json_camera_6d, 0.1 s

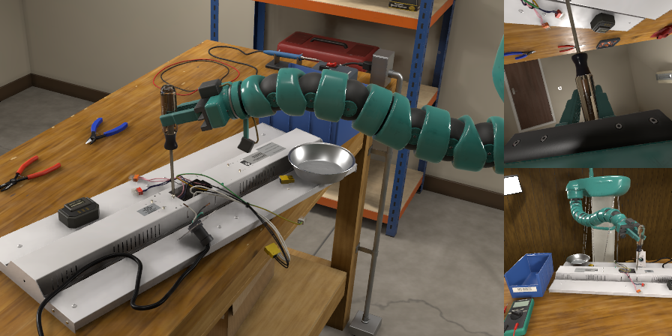R -154 -98 1348, -93 18 32, -21 47 -86, 25. Camera 808, 3 -87 -49
{"arm": {"position": [-0.154, -0.098, 1.348], "rotation": [0.302, 0.866, 0.398, -0.205, 0.467, -0.860], "gripper": 0.025}}

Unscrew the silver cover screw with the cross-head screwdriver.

{"arm": {"position": [-0.153, -0.094, 1.351], "rotation": [0.311, 0.848, 0.429, -0.128, 0.485, -0.865], "gripper": 0.000}}
